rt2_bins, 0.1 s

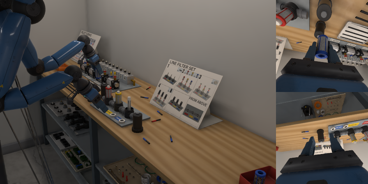R 354 -220 166, 57 0 -82, 0 100 0, 49. L 598 259 179, 41 3 -91, -6 100 0, 39. Base. Camera -237 -1327 711, 55 76 -35, 81 -58 0

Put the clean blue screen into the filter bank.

0 128 128 128 128 128 128 121 128 106 132 128 128 118 185 128 128 128
